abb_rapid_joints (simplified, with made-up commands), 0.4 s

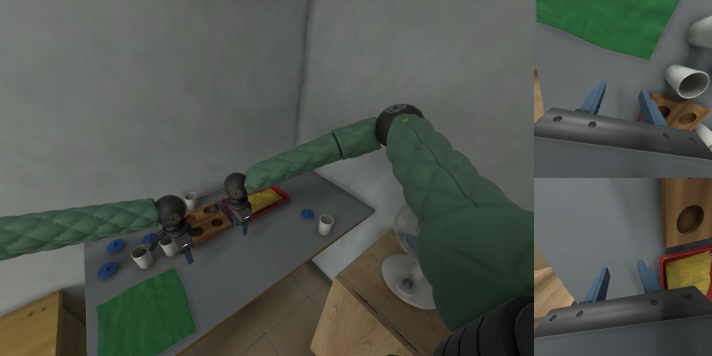R joints 94 41 -117 110 -98 65 -32, 705 -156 107, 2 1 -100, 98 22 2, 49. L joints 83 35 -105 112 77 -75 6, 664 53 107, 0 0 -100, 96 28 0, 58. Torso joints 858. Base. Camera 148 -35 748, 75 -31 -58, -38 -92 0
T_ROB_R: MoveAbsJ [93.7,40.7,-117.4,110.3,-98.0,64.7,-31.5], v10, fine, tool0;
T_ROB_R: g_MoveTo 48.9;
T_ROB_L: MoveAbsJ [83.1,34.7,-104.6,112.1,76.6,-74.8,6.4], v10, fine, tool0;
T_ROB_L: g_MoveTo 58.1;
Set_torso [857.7];
Set_base [0.0,0.0,0.0];

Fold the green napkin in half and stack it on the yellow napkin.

T_ROB_R: MoveAbsJ [93.0,33.6,-116.0,112.6,-98.3,66.4,-21.8], v300, fine, tool0;
T_ROB_R: g_MoveTo 51.9;
T_ROB_L: MoveAbsJ [84.2,44.1,-106.6,119.9,75.1,-74.2,3.8], v300, fine, tool0;
T_ROB_L: g_MoveTo 55.1;
Set_torso [850.6];
Set_base [0.2,0.0,0.0];
